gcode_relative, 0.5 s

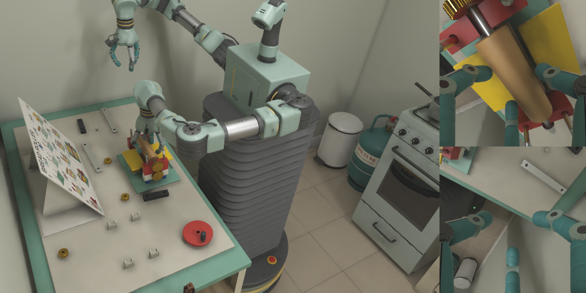R 405 -366 1142, 0 1 -100, -1 -100 -1, 54, tips 0 -35 146, 30 17 146, -30 17 147. L 432 -94 937, 0 0 -100, 100 -1 0, 56, tips 0 39 147, 30 -19 147, -29 -19 147. Base. Camera 828 930 1847, -44 -64 -63, -86 50 9

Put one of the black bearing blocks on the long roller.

T1 G91 G1 X22.9 Y108.0 Z-31.8 A-0.1 B0.1 C-1.6 S54.6
T2 G91 G1 X-4.9 Y59.7 Z60.8 A0.0 B0.0 C0.0 S78.5
T2 M100 (thumb) 0.0 4.0 0.0
T2 M100 (index) 4.8 -2.4 0.2
T2 M100 (middle) -6.6 -3.0 0.1
